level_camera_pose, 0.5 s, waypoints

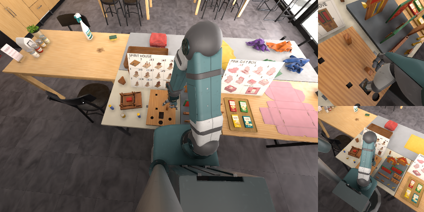R 57 771 361, -60 80 -4, 80 60 5, 37, tips 15 22 124, 23 73 96, 5 75 103. Base. Head 1 65. Camera 856, 0 91 42, 100 0 0
R514693340440580496580560505037t500500500i500500500m500500500 B500500500 E500500

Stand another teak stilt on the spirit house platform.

R528672376440580501580560497038
